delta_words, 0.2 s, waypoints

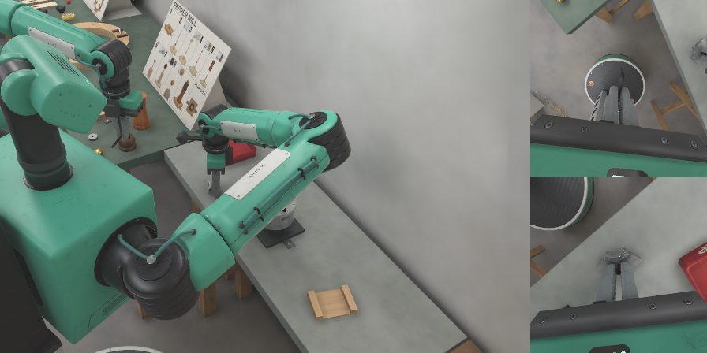R -91 940 1030, -1 100 0, -7 0 100, 8. L -323 768 1010, -1 100 -1, 98 1 -20, 4. Base. Camera 1855, 3 66 75, 100 -5 0

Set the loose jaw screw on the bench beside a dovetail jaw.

R down 5 close 8 L right 0 close 4 B500500500
